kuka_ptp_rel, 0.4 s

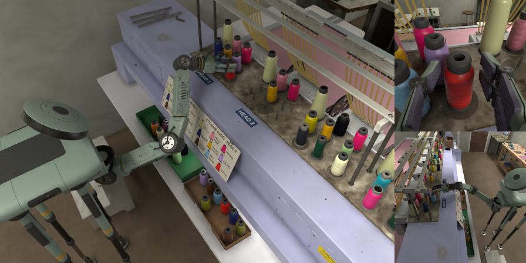R joints 32 110 -56 74 -136 82 47, 950 11 551, 93 -18 -32, -20 -98 0, 57. Torso joints 609. Base. Camera 184 -1057 1561, 31 59 -75, 85 -53 -7

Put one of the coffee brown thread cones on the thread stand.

PTP_REL {A1 6.56, A2 -0.42, A3 6.68, A4 13.02, A5 3.76, A6 8.15, A7 1.43}
GRIP(53.6)
SET_torso({t1 1.4})
